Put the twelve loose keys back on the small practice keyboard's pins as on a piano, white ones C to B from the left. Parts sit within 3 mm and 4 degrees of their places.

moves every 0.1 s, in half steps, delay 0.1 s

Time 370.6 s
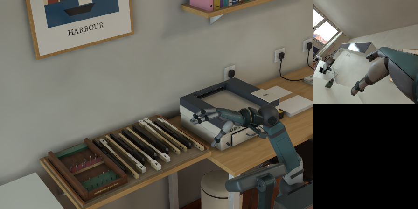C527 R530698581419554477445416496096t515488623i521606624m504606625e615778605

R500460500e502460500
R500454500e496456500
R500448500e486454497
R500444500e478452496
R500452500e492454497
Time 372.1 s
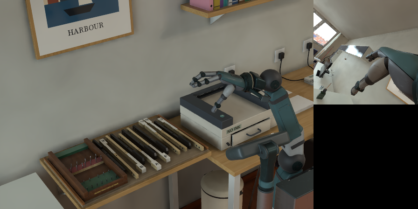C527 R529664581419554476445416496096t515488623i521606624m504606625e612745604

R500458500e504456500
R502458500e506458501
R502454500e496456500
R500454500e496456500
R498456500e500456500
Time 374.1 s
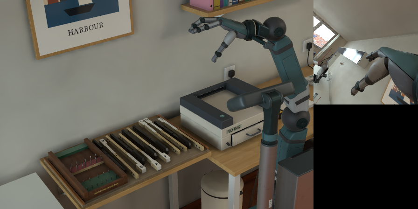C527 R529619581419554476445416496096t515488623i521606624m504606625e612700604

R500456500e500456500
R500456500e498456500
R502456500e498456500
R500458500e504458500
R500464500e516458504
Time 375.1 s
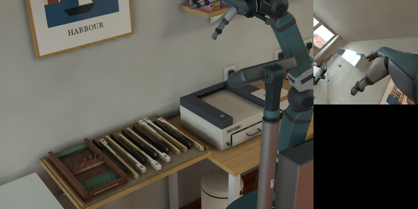C527 R529601581419554477445416496096t515488623i521606624m504606625e616681605

hold
hold
hold
B500500503
B500500510
B500500519
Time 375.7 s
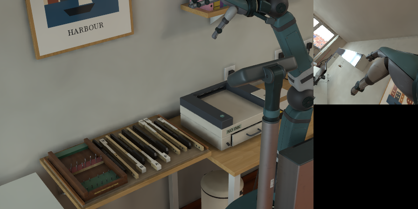C527 R530601581419554476445416496096t515488623i521606624m504606625e615681605

B500500529
B500500537
B500500546
R500500498 B500500553
B500500560
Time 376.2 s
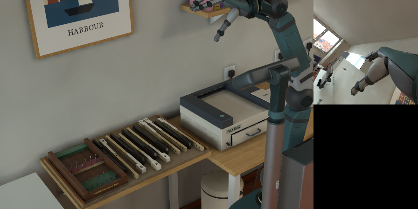C527 R531600573422554468446416490096t515488623i521606624m504606625e614681606

B500500566
B500500572
R500500500500500500500 B500500577
B500500581
B500500583
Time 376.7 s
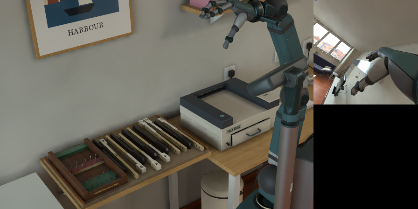C527 R537601555432554450450416477096t515488623i521606624m504606625e609681607

B500500586
B500500588
B500500589
B500500588
B500500587
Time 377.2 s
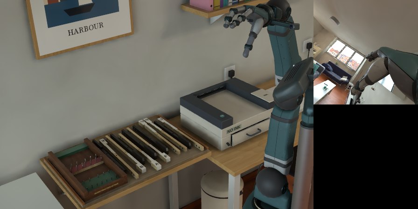C527 R550601536450554432459416463096t515488623i521606624m504606625e604681607

B500500583
B500500580
B500500577
B500500572
B500500565
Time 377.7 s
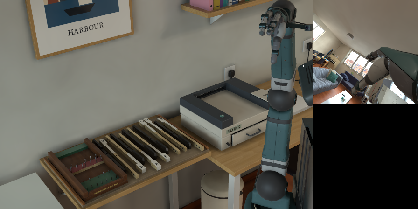C527 R567601521472554421471416453096t515488623i521606624m504606625e598681605

B500500559
B500500552
B500500545
B500500537
B500500527
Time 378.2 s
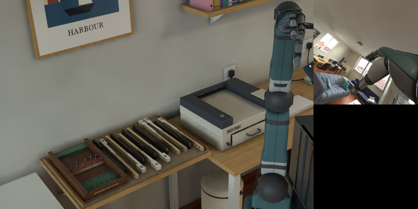C527 R582601515489554417482416448096t515488623i521606624m504606625e595681603

B500500518
B500500510
R498498502 B503500500
B509500487
R496500500 B519500473
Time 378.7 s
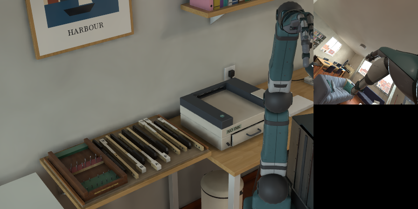C527 R586600514494554416485416447096t515488623i521606624m504606625e594681602

B529499460
R494500499500500500500 B538498448
B545497438
B551497432
B556496426
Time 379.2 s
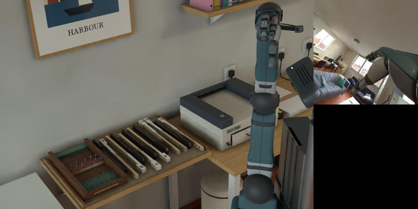C527 R559600516481554418477416450096t515488623i521606624m504606625e581681602

R498500502 B559496421
B560495418
B560495420
B558496423
B555496428
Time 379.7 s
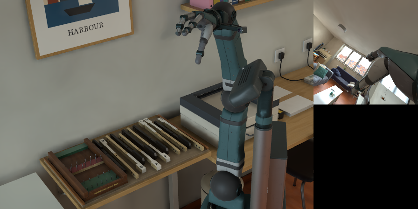C527 R511601531459554427464416459096t515488623i521606624m504606625e556681607

B550497433
B543497442
B536498453
B526499465
R504500498 B517499479
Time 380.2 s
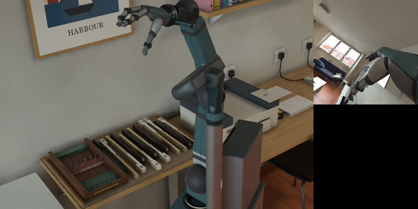C527 R476601552443554438455416468096t515488623i521606624m504606625e538681617

hold
hold
hold
hold
hold
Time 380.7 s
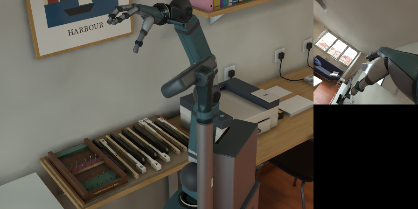C527 R472601556441554440455416469096t515488623i521606624m504606625e535681619

hold
hold
Rt504502501i501503499m500501500 B500500500
Rt526517503i503514493m500509499
Rt551551493i507524486m501523494
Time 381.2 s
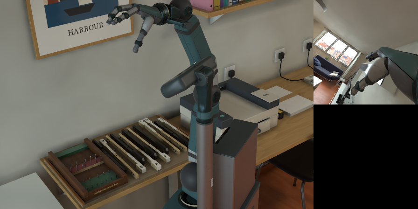C527 R471601556441554440454416469096t516488623i521606624m504606625e535681619

Rt551580472i511534474m501541480
Rt528578464i510527477m501538476
Rt503553470
Rt495522487i502507491m501510489
Rt494509495
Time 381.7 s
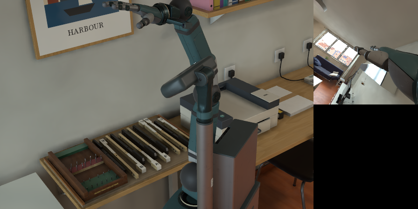C527 R471601556441554440454416469055t575578592i534643598m505653602e535681619

Rt497504498
R494504503502502498500t498503498i499491509m500486515
R481512508502508496500m500486515
R461526512507514495500m500486514
R444538520511520491500i499495504m500494505
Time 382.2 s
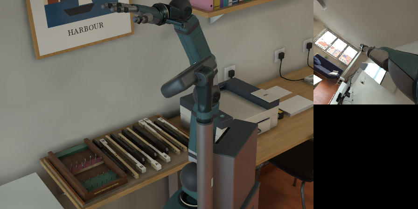C527 R470602557441555442453417470038t569588587i533635606m506646609e535681619

R427546525511524487500i501507493m500499501
R415552528512528483500t498501500i501504496m500495504
R410556533512528481500t497502499i500499500m500489507
R410558537510528481500t496503499i499492505m500484509
R415560544508526481500t496503499i499494503m500484508
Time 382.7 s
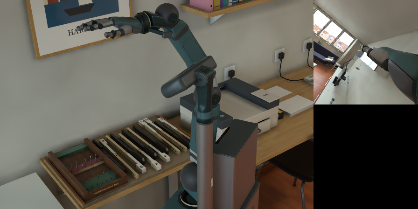C527 R452614564438567460437427474030t567589586i532632609m506636618e534680615

R420562554508528481500t496503499i500498500m500484507
R425560563508528481500t504497501i501508493m500514492
R429560567508528481500i501508493m500519489
R431562569508526479500i501508493
R434562572506526479500
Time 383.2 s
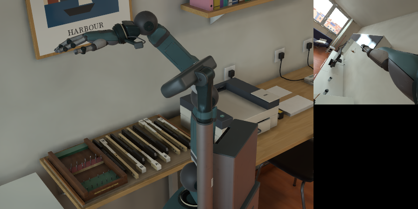C527 R433630578444580478421440486026t567589586i532627612m506634619e532679610

R440562576504526480500
R448562581502526480500
R455564584502526480500
R461564589502524478500
R465564591502524478500
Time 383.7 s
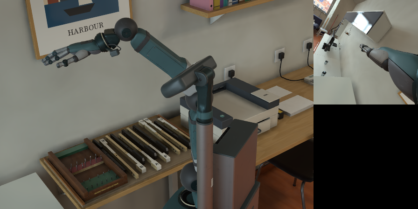C527 R419646597456589491410456504031t568588587i532629611m506639615e527679608

R467564591500524480500
R471566592498524480500
R481564593498524480500
R488566595498524480500
R494566596498524480500
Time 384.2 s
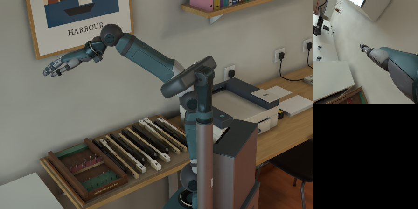C527 R412663619472596497406474523031t569588587i532629611m506639615e521679608

R498566596496522479500
R499566594494522479500
R505568593494522479500
R513570594494522479500
R521570593492522479500
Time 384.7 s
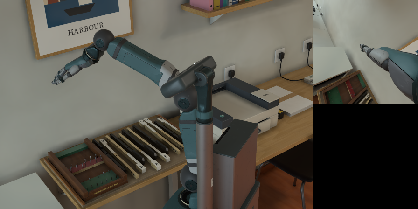C527 R412680642489599496410492543031t569588587i532629611m506639615e516679610

R523568589492522479500
R527570587490522481500
R530570585490522481500
R536572584490520481500
R540574580488520479500
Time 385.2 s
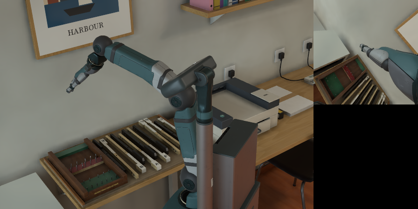C527 R419698663505599487420512560031t569588587i532629611m506639615e512680614

R545574575486520480500
R547574571486520480500
R549576567486520480500
R554578564484520480500
R554580558484518480500
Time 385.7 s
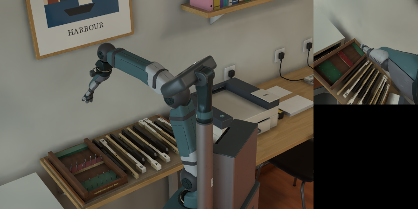C527 R430717680518594473436532570031t569588587i532629611m506639615e507681620

R553582552482518480500
R550584543482516482500
R547588535482514482500
R538588524484510484500
R526586517487508489500
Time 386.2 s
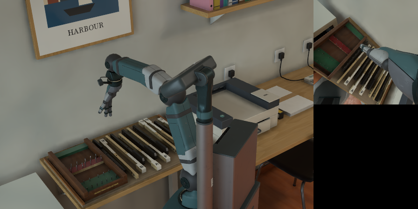C527 R444739691528585454454553571031t569588587i532629611m506639615e504684629

R513580509493504493500
R506570503
R500556500
R500540498
R500522500
